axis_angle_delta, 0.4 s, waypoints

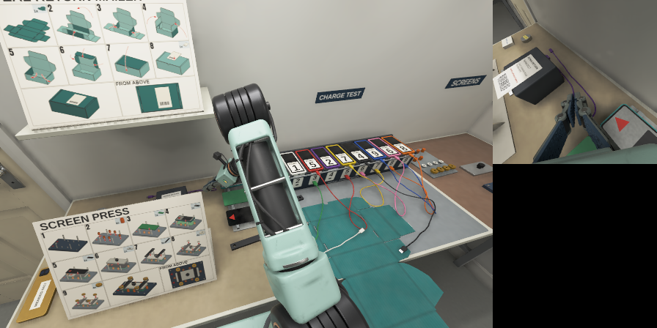R 616 137 53, 30 62 -73, 90 -43 1, 2. Base. Camera 2 114 700, 73 -19 -65, -25 -97 0

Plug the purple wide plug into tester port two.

position: -14.9 -4.1 5.6; rotation: -0.84 0.49 -0.23 6.2; gripper: 0.0
base: 0.0 0.0 0.0
